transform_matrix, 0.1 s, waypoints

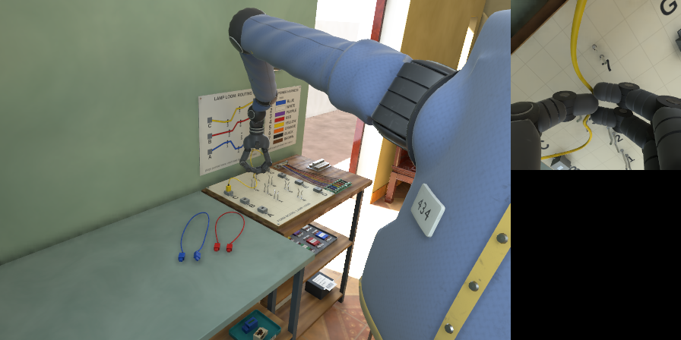R 249 -1107 70, -3 2 -100, -100 -1 3, 0, tips 0 -9 159, 15 6 161, -15 5 161. Base. Camera 399 287 684, -10 -91 -40, -100 9 5
matrix: 0.007 -0.999 -0.032 0.249 -1.000 -0.008 0.015 -1.107 -0.015 0.032 -0.999 0.070; gripper: 0.000; thumb: 0.000 -0.009 0.159; index: 0.015 0.006 0.161; middle: -0.015 0.005 0.161
base: 0.000 0.000 0.000

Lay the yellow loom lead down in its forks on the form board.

matrix: -0.191 -0.980 -0.058 0.253 -0.982 0.190 0.020 -1.105 -0.009 0.061 -0.998 0.070; thumb: 0.000 -0.005 0.157; index: 0.015 0.002 0.158; middle: -0.015 0.001 0.158
base: 0.000 0.000 0.001
